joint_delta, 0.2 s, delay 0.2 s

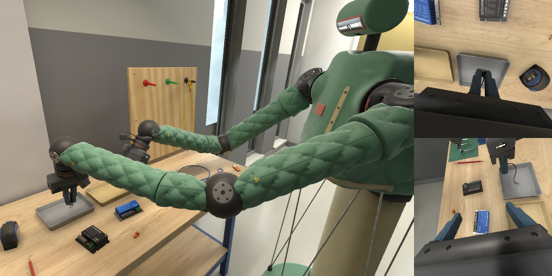R joints 41 21 -37 94 -130 71 -11, 902 -22 146, 42 53 -73, 78 -62 0, 100. L joints 63 5 -43 46 45 -85 -25, 1066 39 94, 14 -16 -98, 76 64 0, 9. Torso joints 750. Camera 700 758 613, -13 -93 -35, -99 11 7

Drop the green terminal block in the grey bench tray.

R500500500500500500500500 L502465499415481562503491
